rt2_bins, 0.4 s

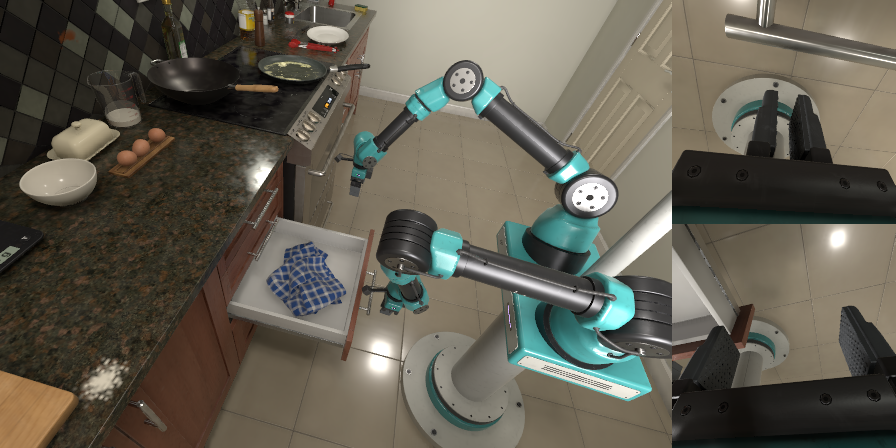R 684 -361 705, 0 0 -100, 0 -100 0, 94. L 449 38 517, 11 0 -99, 7 -100 0, 15. Camera 551 712 1522, 13 -70 -70, -95 -28 11

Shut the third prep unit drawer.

0 128 128 128 128 128 128 0 129 128 117 128 128 128 215
